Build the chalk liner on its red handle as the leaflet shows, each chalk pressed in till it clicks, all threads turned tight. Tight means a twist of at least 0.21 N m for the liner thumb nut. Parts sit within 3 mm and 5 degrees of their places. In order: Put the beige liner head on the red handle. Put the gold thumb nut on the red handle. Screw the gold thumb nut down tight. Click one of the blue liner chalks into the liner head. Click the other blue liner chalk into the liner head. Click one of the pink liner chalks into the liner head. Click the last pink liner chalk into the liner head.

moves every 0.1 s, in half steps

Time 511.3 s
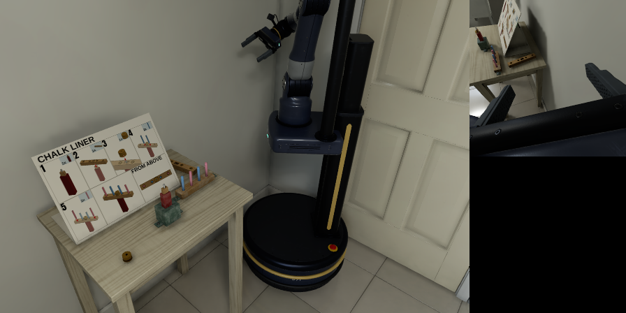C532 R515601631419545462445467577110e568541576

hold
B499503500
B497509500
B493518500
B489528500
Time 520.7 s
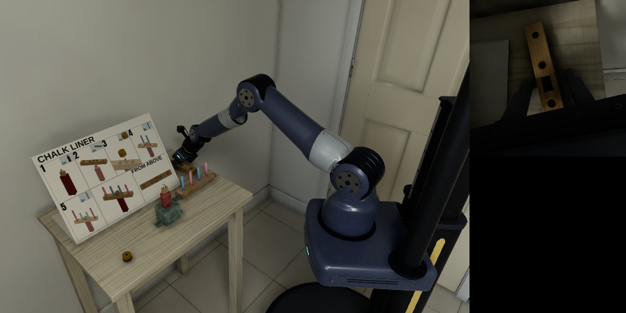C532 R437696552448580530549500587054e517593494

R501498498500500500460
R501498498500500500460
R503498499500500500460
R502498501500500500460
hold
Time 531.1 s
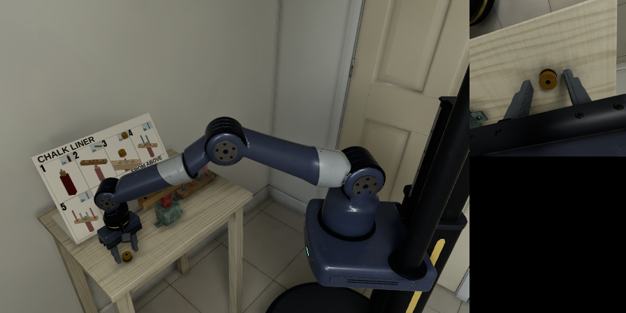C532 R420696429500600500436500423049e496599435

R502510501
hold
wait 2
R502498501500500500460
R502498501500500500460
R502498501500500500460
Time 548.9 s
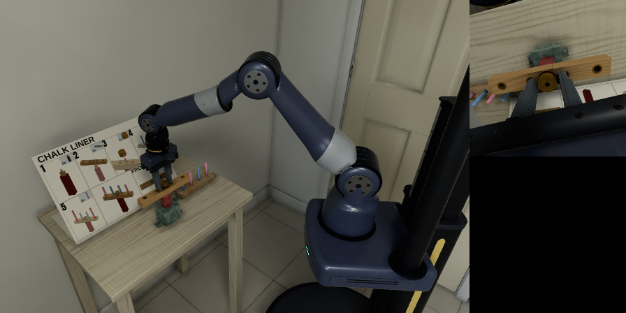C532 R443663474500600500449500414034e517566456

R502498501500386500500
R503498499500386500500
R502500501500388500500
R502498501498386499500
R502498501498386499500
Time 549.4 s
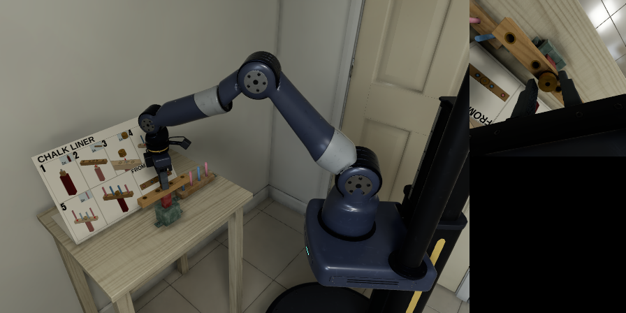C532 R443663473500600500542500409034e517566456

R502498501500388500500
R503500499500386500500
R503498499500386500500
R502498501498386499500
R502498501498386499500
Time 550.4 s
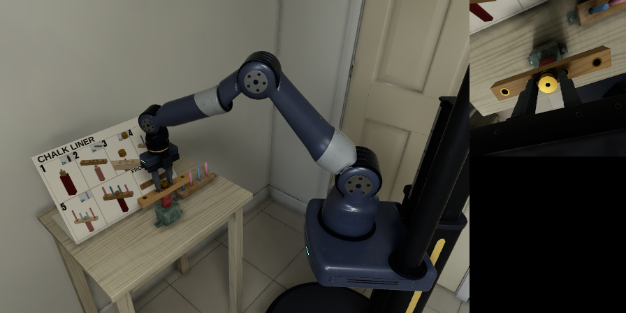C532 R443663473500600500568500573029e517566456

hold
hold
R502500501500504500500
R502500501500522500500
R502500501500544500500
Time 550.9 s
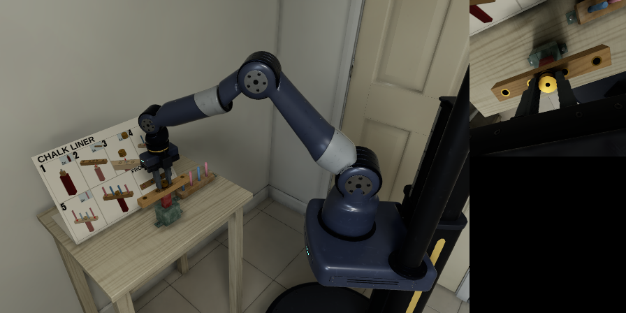C532 R443663473500600500575500566026e517566456

R502500501500574500500
R502500501500600500500
R502500501502612501500
R502500501502614501500
R503500499500614500500
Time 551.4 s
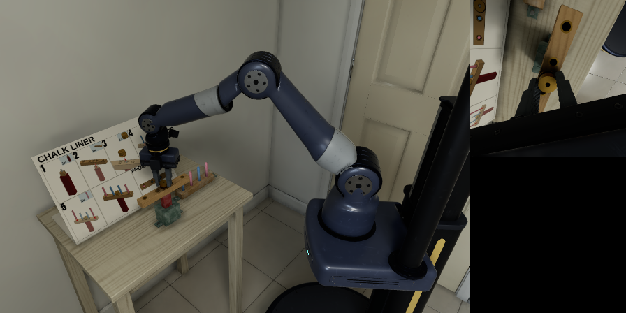C532 R443663473500600500599500487026e517566456

R502500501500614500500
R502500501500612500500
R502500501502612501500
R502500501502614501500
R502500501500614500500
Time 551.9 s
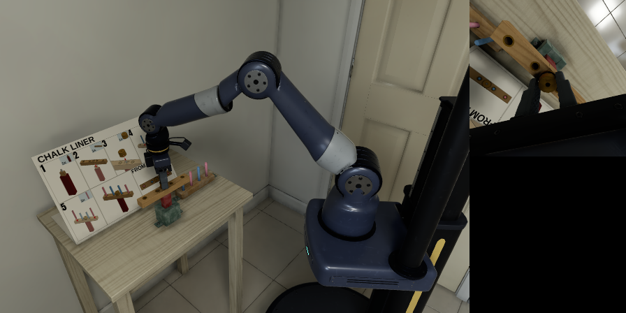C532 R443663473500600500537500407026e517566456

R502500501500614500500
R502500501502614501500
R502500501502614501500
R502500501502614501500
R502498501500616500500
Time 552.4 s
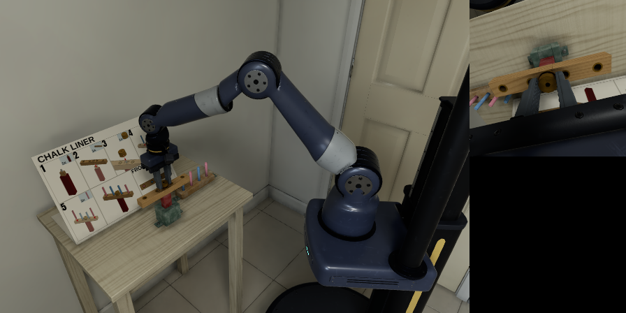C532 R443663473500600500436500423026e517566456

R502498501500612500500
R502498501501612498500
R502500501503614499500
R502500501502616501500
R502500501502614501500
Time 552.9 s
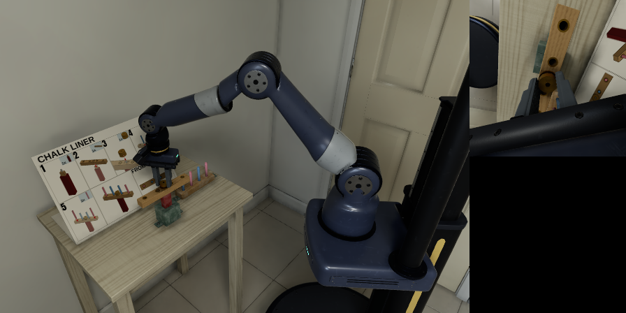C532 R443663473500600500404500529026e517566456

R502500501500614500500
R502498501500614500500
R502498501502612501500
R502498501502608501500
R502498501500586500500
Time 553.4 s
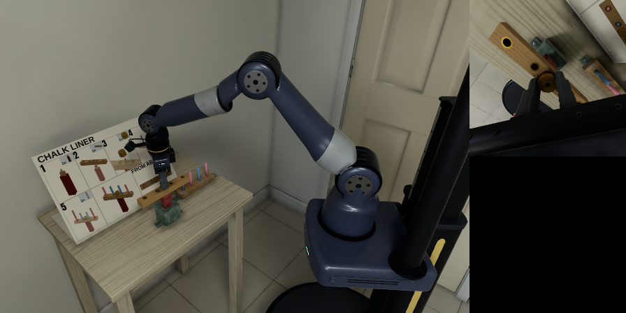C532 R443663473500600500475500597026e517566456

R502498501500560500500
R502498501502534501500
hold
hold
hold
R502498501500500500510
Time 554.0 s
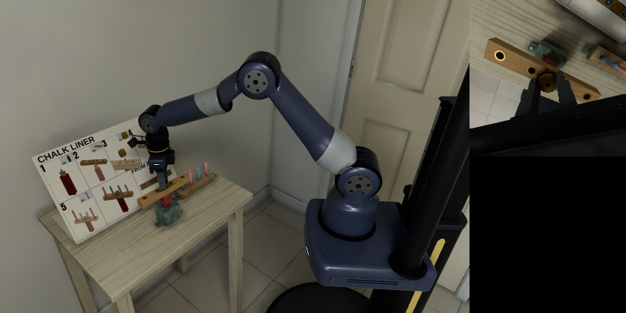C532 R443663473500600500495500600026e517566456

R502498501500500500508
hold
hold
R503500499500488500500
R503500499500468500500
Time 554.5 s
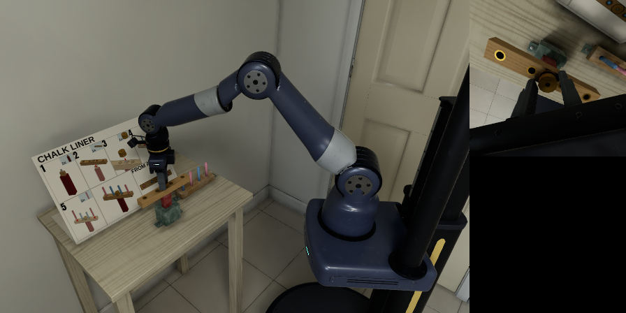C532 R443663473500600500492500600034e517566456

R502498501500440500500
R502498501500412500500
R502498501500394500500
R502498501498386499500
R502498501498386499500
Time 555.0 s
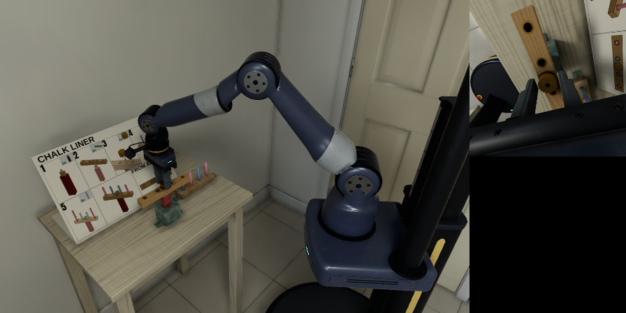C532 R443663473501600500422500562034e517566456

R502500501497388501500
R503498499499386502500
R504498501500386500500
R502498501500386500500
R502500501498386499500
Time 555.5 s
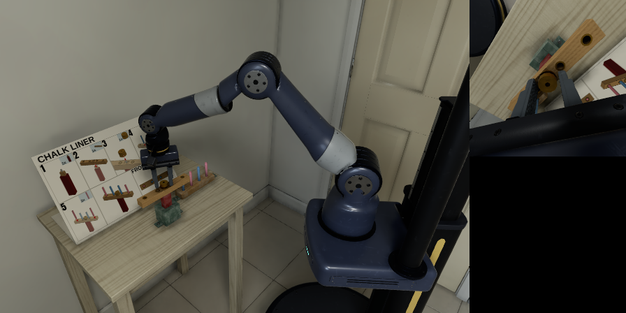C532 R443663474500600500408500462034e517566456

R503498499498386499500
R502498501500386500500
R502498501500386500500
R503498499500388500500
R503498499498386499500
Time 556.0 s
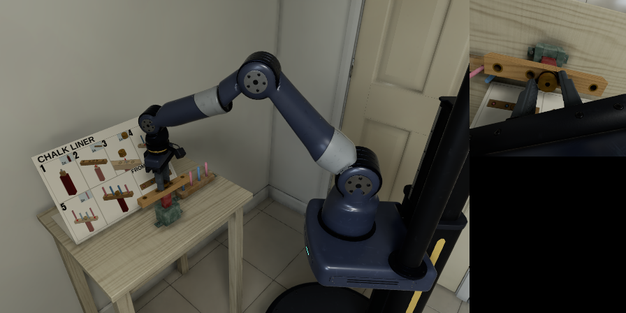C532 R443663473500600500489500401034e517566456

R502498501498386499500
R502500501500386500500
R502500501500386500500
R502498501500386500500
R502498501498388499500
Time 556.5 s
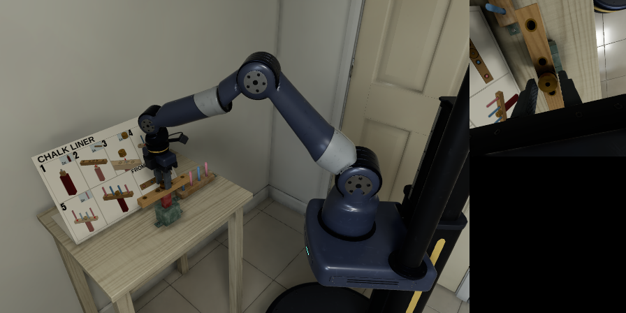C532 R443663473500600500576500434034e517566456

R502498501498388499500
R502498501499386502500
R502498501499386502500
R504498500500386500500
R503500499500400500500
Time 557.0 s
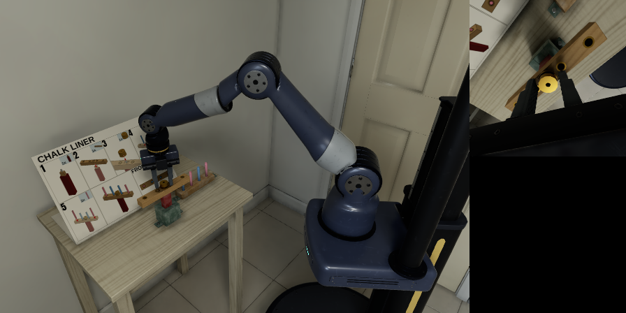C532 R443663474500600500594500534034e517566456

R502498501500426500500
R502498501500456500483
R502498501500480500500
hold
hold
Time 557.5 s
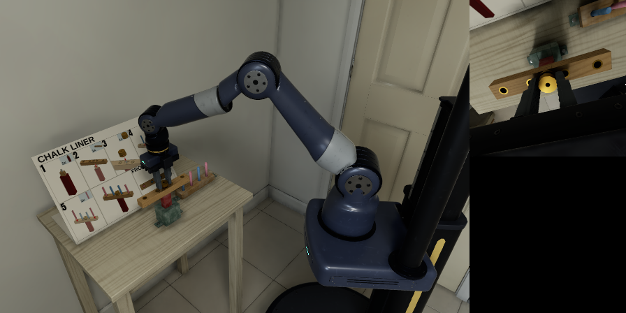C532 R443663473500600500567500574026e517566456

R502498501500512500500
R502498501500532500500
R502498501500562500500
R502498501500590500500
R502498501500606500500
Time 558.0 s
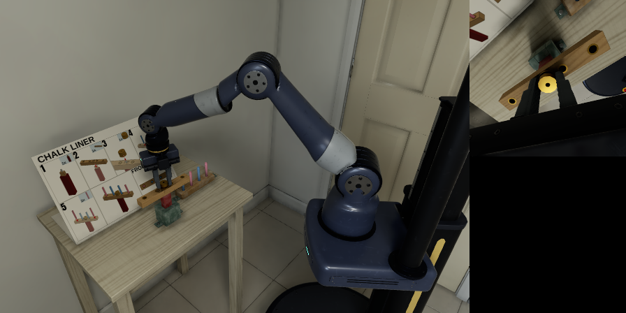C532 R443663473500600500592500539026e517566456

R502498501502612501500
R503498499502614501500
R503498499502614501500
R502498501500614500500
R502498501500612500500
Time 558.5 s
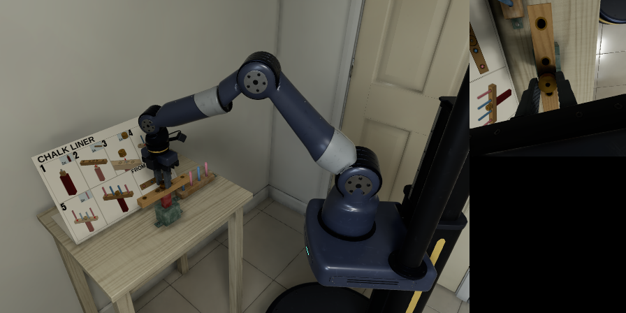C532 R443663473500600500579500439026e517566456

R502498501502614501500
R502498501502614501500
R502498501502614501500
R502498501502614501500
R502498501502612501500
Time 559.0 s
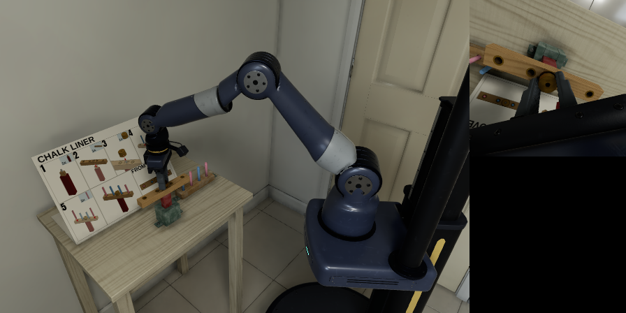C532 R443663473500600500484500401026e517566456

R502498501502612501500
R502498501502614501500
R502498501502614501500
R504498501502614501500
R504498501500614500500
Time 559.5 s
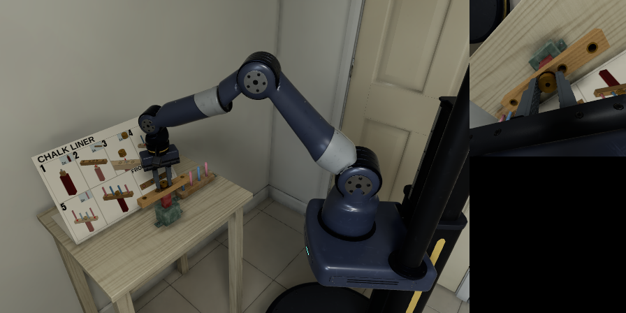C532 R443664473500600500406500465026e517566456

R504498501500616500500
R502498501501614498500
R502498501503612499500
R503498499502612501500
R503498499500614500500
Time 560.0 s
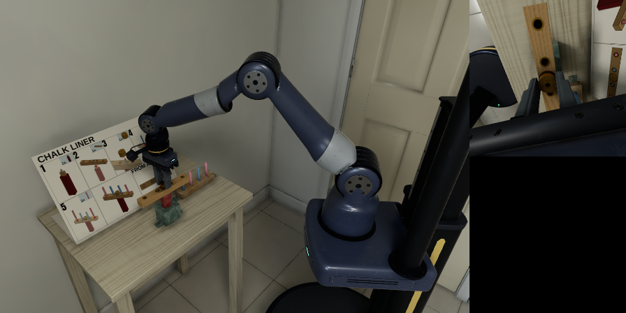C532 R443664473500600500418500557026e517566456

R502498501500614500500
R502498501500600500500
R502498501500574500500
R502498501500546500500
R502498501500520500500
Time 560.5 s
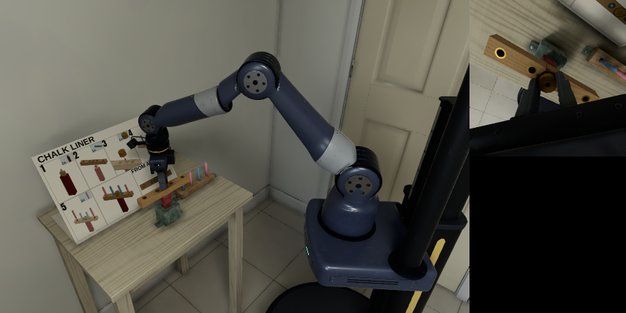C532 R443664473500600500493500600026e517566456

hold
hold
R503498499500500500510
R503498499500500500508
hold
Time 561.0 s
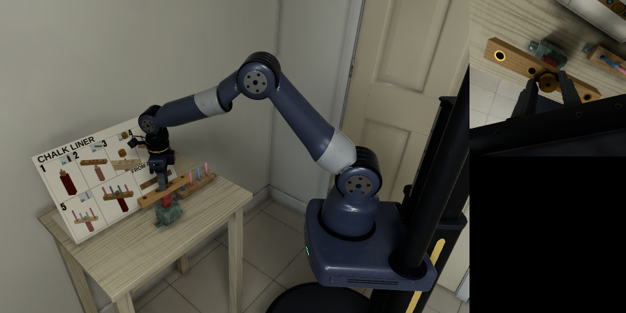C532 R443664473500600500495500600034e517566456

hold
R502500501500496500500
R502500501500478500500
R502498501500454500500
R502498501500424500500
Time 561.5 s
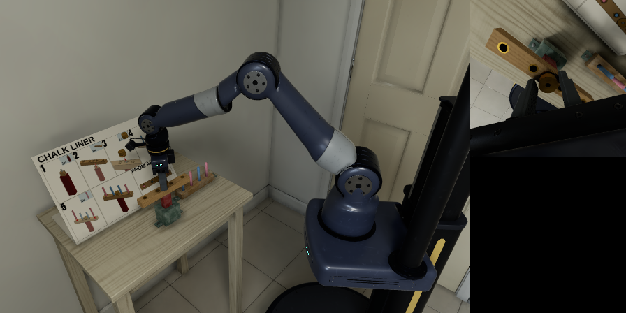C532 R443664473501600500471500596034e517566456

R502498501499400502500
R502498501499388502500
R504498501500386500500
R503498499500384500500
R503498499498384499500
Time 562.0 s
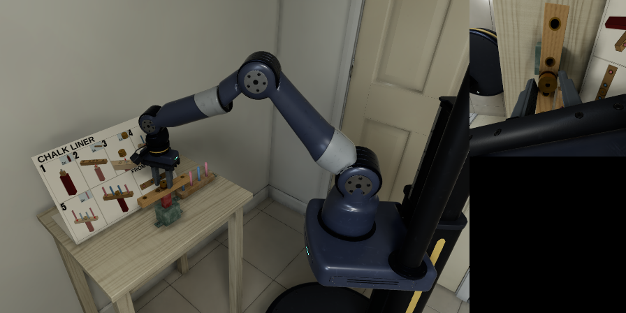C532 R443664473500600500403500523034e517566456

R502498501498384499500
R502498501500384500500
R502498501500384500500
R502498501500384500500
R502500501498384499500
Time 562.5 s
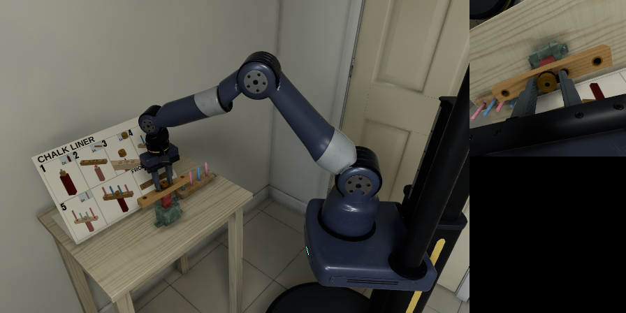C532 R443664473500600500435500424034e517566456

R502498501498386499500
R502498501500386500500
R502498501500384500500
R503498499500386500500
R503498499498384499500
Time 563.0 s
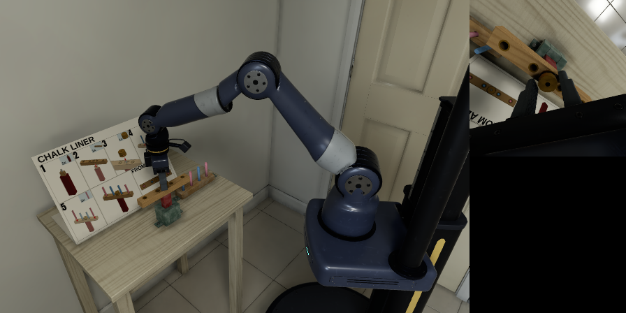C532 R443664473500600500536500407034e517566456

R502498501498384499500
R502500501500384500500
R502498501500386500500
R503498499500390500500
R504498501500410500500
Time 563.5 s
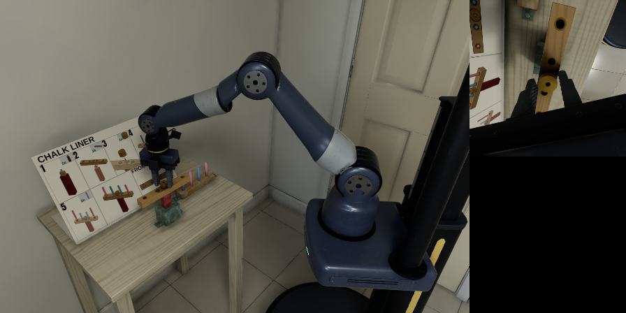C532 R443664473500600500597500476034e517566456

R502498501500438500483
R502498501500468500500
hold
hold
R502500501498504499500
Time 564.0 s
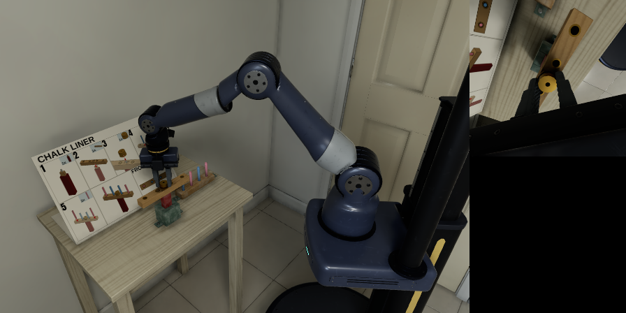C532 R443663473500600500600500504026e517566456

R502500501498522499500
R503500499500546500500
R503500499502576501500
R502500501500600500500
R502500501500610500500
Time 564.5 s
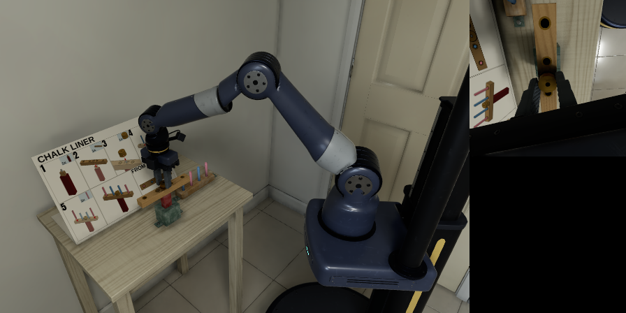C532 R443664473500600500583500444026e517566456

R502500501502614501500
R502500501502614501500
R502500501502612501500
R502500501502614501500
R502500501502614501500
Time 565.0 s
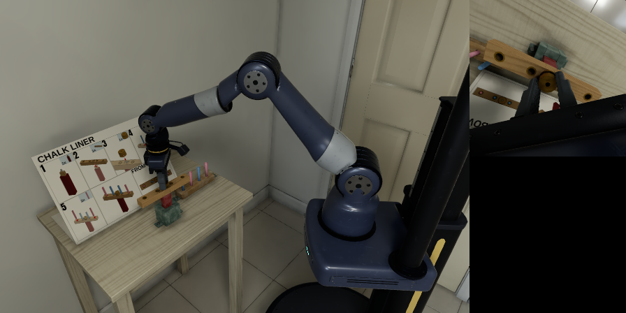C532 R443664473500600500491500400026e517566456

R502500501502616501500
R502500501502616501500
R502498501502614501500
R502498501502614501500
R502498501502614501500
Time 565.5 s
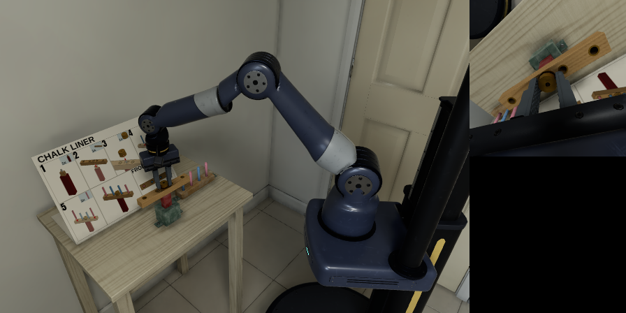C532 R443664473500600500413500451026e517566456

R502500501502614501500
R502498501500614500500
R502498501500614500500
R502500501502614501500
R504500501502610501500
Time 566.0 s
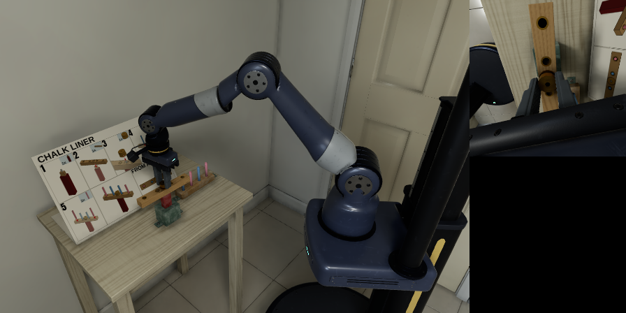C532 R443664473500600500420500560025e517566456

R502500501500590500500
R502498501500564500500
R502498501500534500500
R502498501500512500500
hold
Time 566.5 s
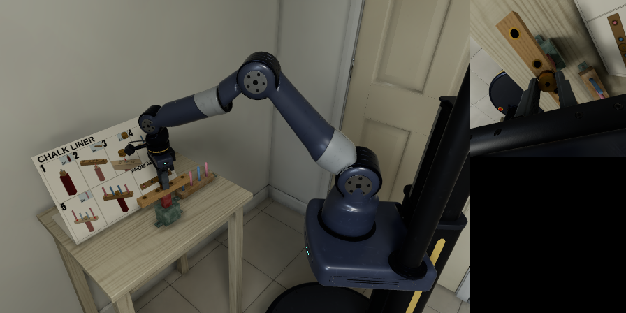C532 R443664473500600500450500586026e517566456

hold
R502498501500500500512
hold
hold
hold
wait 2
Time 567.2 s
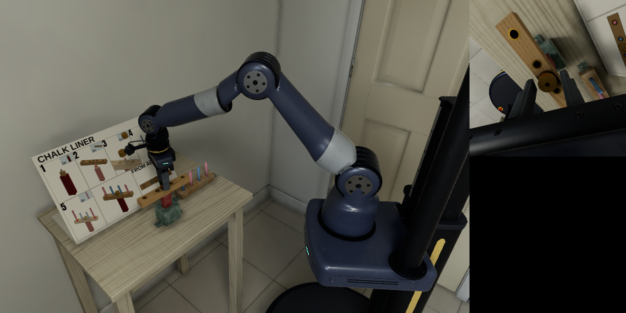C532 R443664474501600500450500586038e517566456

R502492501
R503482503499500502487
R509468516498500506500
R517460534494500510500
R524460559491498518500
